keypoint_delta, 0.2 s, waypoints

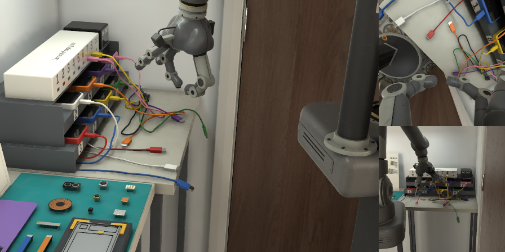R 5 447 1262, -7 99 13, -65 -14 75, 18, tips 0 -22 158, 30 125 157, 0 20 160, -30 125 157. Base. Camera 1415, 2 39 92, 100 -4 0

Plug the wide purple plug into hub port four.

R496517522516499488540500512t500500500i500500500m500500500r500500500 B500500500
